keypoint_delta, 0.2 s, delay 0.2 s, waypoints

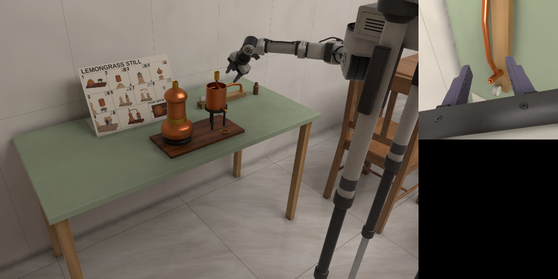R 119 615 1634, -30 82 49, 59 57 -57, 50. Base. Camera 1493, 1 52 86, 100 -1 0

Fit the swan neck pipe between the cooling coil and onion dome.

R500516516507500506495501497 B500500500
